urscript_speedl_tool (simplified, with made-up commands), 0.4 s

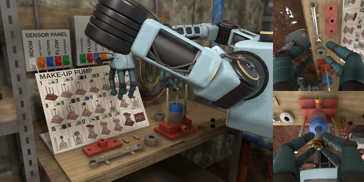R 153 259 947, 21 93 -31, 82 0 58, 14, tips 19 -16 131, 19 15 131, -19 14 130, -19 -14 130. L -47 228 760, 0 100 0, -46 0 89, 29, tips 19 23 131, 19 -23 131, -19 -23 131, -19 23 131. Base. Camera 464, 0 28 96, 100 0 0

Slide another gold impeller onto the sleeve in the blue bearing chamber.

right: speedl(in_tool([0.035, 0.000, 0.090, -0.01, -0.02, 0.00]), a=5)
right: rq_move(222)
right: set_thumb([0.000, 0.000, 0.000])
right: set_index([0.000, 0.000, 0.000])
right: set_middle([0.000, 0.003, 0.002])
right: set_ring([0.000, -0.005, 0.002])
left: speedl(in_tool([0.000, 0.000, 0.000, 0.00, 0.00, 0.00]), a=5)
left: rq_move(188)
left: set_thumb([0.000, 0.000, 0.000])
left: set_index([0.000, 0.000, 0.000])
left: set_middle([0.000, 0.000, 0.000])
left: set_ring([0.000, 0.000, 0.000])
set_base([0.000, 0.000, 0.000])
